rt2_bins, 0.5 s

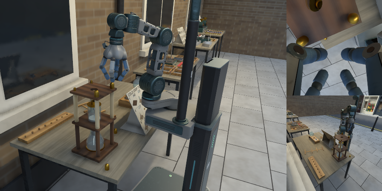R 227 383 468, 2 5 -100, -90 -43 -4, 40, tips 0 -30 158, 30 0 157, 0 29 157, -29 0 158. Base. Camera -442 1252 835, 46 -80 -39, -85 -52 6

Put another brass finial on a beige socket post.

0 84 114 55 122 130 57 192 128 128 128 128 128 128 128 128 128 128 128 128 128 128 128
